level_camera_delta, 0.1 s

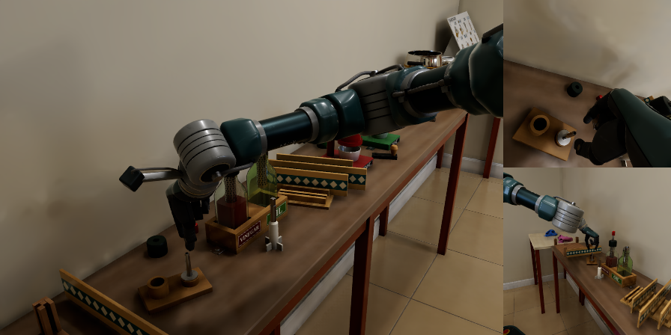R -133 424 655, -1 100 0, -41 0 91, 16, tips 15 25 124, 15 69 126, 6 43 74, -10 40 66, -22 39 59. Base. Camera 533, -2 41 91, 100 4 0

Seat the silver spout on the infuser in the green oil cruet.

R500503501t500499500i499500500m499500500r500500500l500500500 B500500500
